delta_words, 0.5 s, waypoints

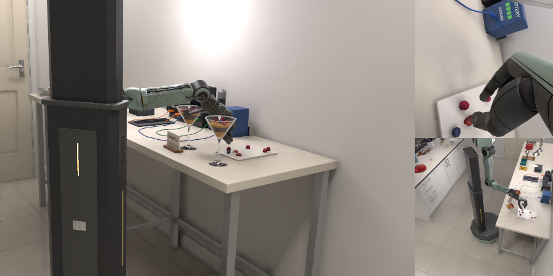R 111 418 1786, 48 87 -13, 28 -1 96, 12, tips 19 34 148, 20 78 150, 8 53 90, -13 48 80. Base. Camera 478, 1 23 97, 100 -5 0

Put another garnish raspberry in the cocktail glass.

R left 1 down 31 away 1 tipaway 0 open 1t500500500i500500500m500500500r500500500 B500500500
